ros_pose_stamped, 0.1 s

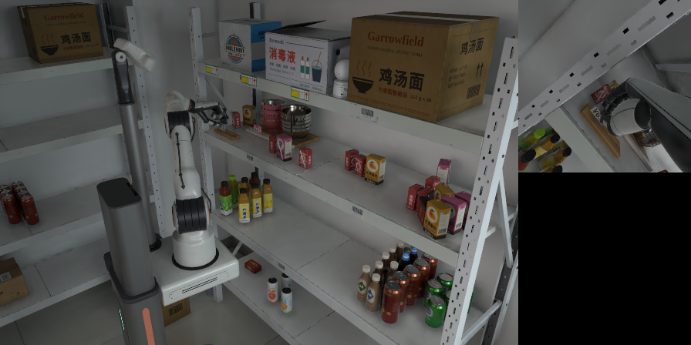R 499 674 46, 46 -14 -88, 85 35 39, 8, tips 27 80 166, 30 110 178, 6 109 178, -14 57 94, -31 55 84. Camera -386 -1224 768, 46 78 -43, 85 -52 -3
pose: {position: {x: 0.4990, y: 0.6742, z: 0.0456}, orientation: {x: 0.566, y: 0.786, z: 0.080, w: 0.236}}
gripper: {position: 0.0085}
thumb: {thumb_x: 0.0265, thumb_y: 0.0797, thumb_z: 0.1663}
index: {index_x: 0.0300, index_y: 0.1095, index_z: 0.1776}
middle: {middle_x: 0.0058, middle_y: 0.1095, middle_z: 0.1780}
ring: {ring_x: -0.0139, ring_y: 0.0573, ring_z: 0.0941}
little: {little_x: -0.0306, little_y: 0.0555, little_z: 0.0842}

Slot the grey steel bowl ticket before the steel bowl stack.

pose: {position: {x: 0.5002, y: 0.6748, z: 0.0400}, orientation: {x: 0.566, y: 0.786, z: 0.080, w: 0.235}}
gripper: {position: 0.0086}
thumb: {thumb_x: 0.0268, thumb_y: 0.0796, thumb_z: 0.1662}
index: {index_x: 0.0300, index_y: 0.1096, index_z: 0.1775}
middle: {middle_x: 0.0058, middle_y: 0.1097, middle_z: 0.1781}
ring: {ring_x: -0.0140, ring_y: 0.0578, ring_z: 0.0937}
little: {little_x: -0.0300, little_y: 0.0556, little_z: 0.0836}
